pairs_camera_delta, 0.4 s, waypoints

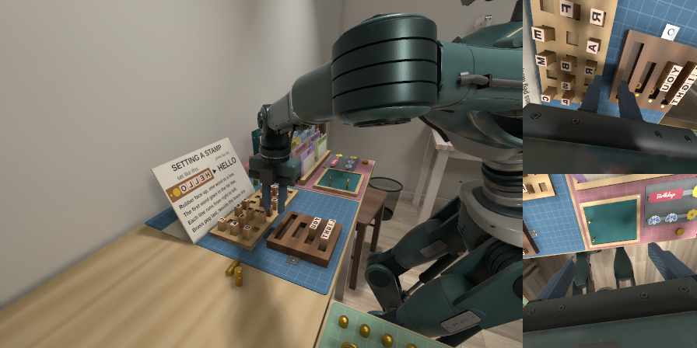R 275 -179 786, 1 91 40, 38 -38 84, 110. L 31 77 606, 1 92 40, 88 18 -43, 26. Base. Camera 387, -1 -91 -40

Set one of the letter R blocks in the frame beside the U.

R: position x=+0 y=+0 z=+0 | L: position x=-31 y=+4 z=+19 rotation rx=+0.4 ry=-0.1 rz=+0.1 | base forward=+0 left=+0 turn_left=+0.0
